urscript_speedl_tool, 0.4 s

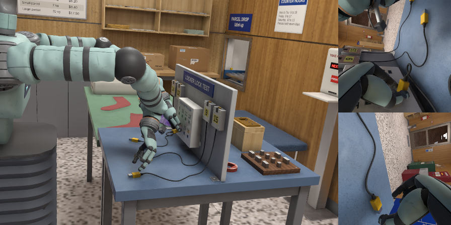R -62 434 945, -48 85 -22, 41 0 -91, 27, tips 13 12 104, 13 66 106, 5 36 62. L 65 396 1215, 51 85 12, -34 7 94, 4, tips 21 -28 104, 13 -49 106, 5 -39 52. Base. Camera 1338, 2 27 96, 100 -8 0

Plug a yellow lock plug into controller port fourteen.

speedl(in_tool([0.000, 0.000, 0.000, 0.00, 0.00, 0.00]), a=5) # right
rq_move(170) # right
set_thumb([0.000, 0.000, 0.000]) # right
set_index([0.000, 0.000, 0.000]) # right
set_middle([0.000, 0.000, 0.000]) # right
speedl(in_tool([0.004, -0.002, 0.000, 0.00, 0.00, 0.00]), a=5) # left
rq_move(255) # left
set_thumb([0.001, -0.003, -0.002]) # left
set_index([-0.002, -0.002, 0.002]) # left
set_middle([0.000, 0.003, 0.003]) # left
set_base([0.000, 0.000, 0.000])
